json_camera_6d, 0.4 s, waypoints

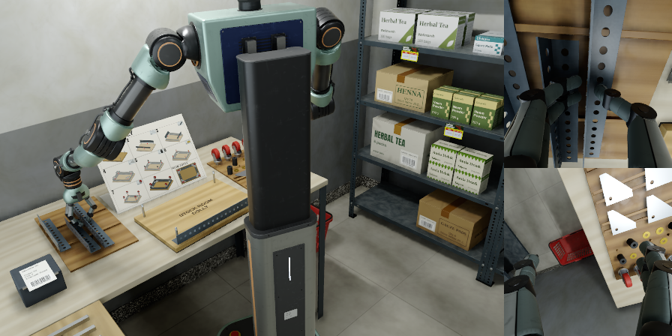R 147 -217 1869, 6 89 46, -94 21 -28, 126, tips 0 -75 146, 12 74 147, -12 74 147. L -621 192 1571, 6 89 46, 77 -34 54, 16, tips 0 17 145, 12 -16 146, -12 -16 147. Base. Camera 895, -6 -89 -46
{"right": {"position": [0.147, -0.217, 1.869], "rotation": [0.347, 0.411, -0.843, -0.936, 0.209, -0.283], "gripper": 0.126, "thumb": [0.000, -0.075, 0.146], "index": [0.012, 0.074, 0.147], "middle": [-0.012, 0.074, 0.147]}, "left": {"position": [-0.621, 0.192, 1.571], "rotation": [-0.637, -0.320, 0.702, 0.769, -0.336, 0.544], "gripper": 0.016, "thumb": [0.000, 0.017, 0.145], "index": [0.012, -0.016, 0.146], "middle": [-0.012, -0.016, 0.147]}, "base": [0.000, 0.000, 0.000]}

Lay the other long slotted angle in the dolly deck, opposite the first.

{"right": {"position": [0.147, -0.217, 1.868], "rotation": [0.347, 0.411, -0.843, -0.936, 0.209, -0.283], "gripper": 0.126, "thumb": [0.000, -0.075, 0.146], "index": [0.012, 0.074, 0.147], "middle": [-0.012, 0.074, 0.147]}, "left": {"position": [-0.620, 0.192, 1.571], "rotation": [-0.637, -0.321, 0.701, 0.769, -0.335, 0.545], "gripper": 0.008, "thumb": [0.000, 0.012, 0.145], "index": [0.012, -0.012, 0.146], "middle": [-0.012, -0.012, 0.147]}, "base": [0.000, 0.000, 0.000]}
